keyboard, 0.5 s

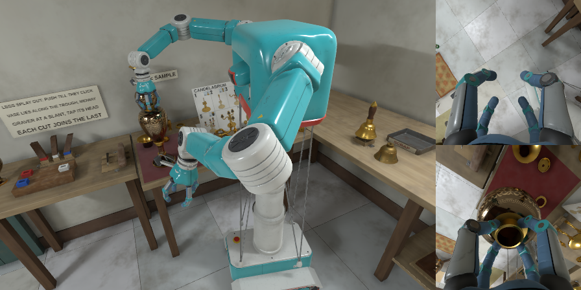R -354 416 1050, -1 100 0, 99 1 17, 36, tips 0 -27 122, 29 0 123, 0 23 122, -21 0 122. L -170 531 562, -34 94 -3, -52 -16 84, 56, tips 0 35 123, 34 0 123, 0 -34 123, -34 0 123. Base. Camera 735, -5 53 85, 100 9 0

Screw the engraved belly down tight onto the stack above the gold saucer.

R> w1 x15 thumb 0 0 -1 middle 1 0 0
